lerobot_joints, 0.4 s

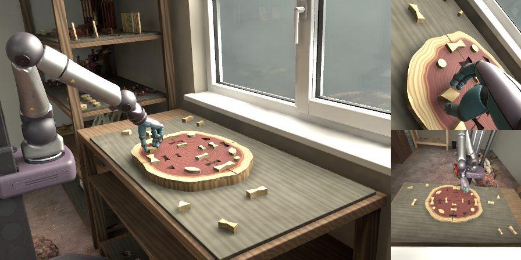R joints 95 34 75 124 -10 21 -44, 426 -117 70, 0 1 -100, 93 37 1, 34, tips 15 21 125, 24 70 125, 6 71 125, -10 42 57, -22 41 52. Torso joints 516. Base. Camera -97 -1412 582, 46 83 -31, 86 -50 -6
{"j1.pos": 95.5, "j2.pos": 33.9, "j3.pos": 74.8, "j4.pos": 124.0, "j5.pos": -9.5, "j6.pos": 21.2, "j7.pos": -44.5, "grip.pos": 36, "thumb_x.pos": 15.4, "thumb_y.pos": 21.1, "thumb_z.pos": 124.8, "index_x.pos": 24.3, "index_y.pos": 70.4, "index_z.pos": 125.5, "middle_x.pos": 6.4, "middle_y.pos": 70.7, "middle_z.pos": 125.1, "ring_x.pos": -9.8, "ring_y.pos": 42.2, "ring_z.pos": 56.9, "little_x.pos": -21.6, "little_y.pos": 41.1, "little_z.pos": 51.7, "t1.pos": 515.9, "forward.pos": 0.0, "left.pos": 0.0, "turn_left.pos": 0.0}

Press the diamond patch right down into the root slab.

{"j1.pos": 106.4, "j2.pos": 31.4, "j3.pos": 82.2, "j4.pos": 127.5, "j5.pos": -9.6, "j6.pos": 21.3, "j7.pos": -47.6, "grip.pos": 46, "thumb_x.pos": 15.3, "thumb_y.pos": 17.7, "thumb_z.pos": 124.0, "index_x.pos": 24.3, "index_y.pos": 76.4, "index_z.pos": 125.5, "middle_x.pos": 6.3, "middle_y.pos": 76.7, "middle_z.pos": 125.1, "ring_x.pos": -9.8, "ring_y.pos": 40.1, "ring_z.pos": 65.7, "little_x.pos": -21.4, "little_y.pos": 37.9, "little_z.pos": 57.6, "t1.pos": 516.1, "forward.pos": 0.0, "left.pos": -0.1, "turn_left.pos": 0.0}
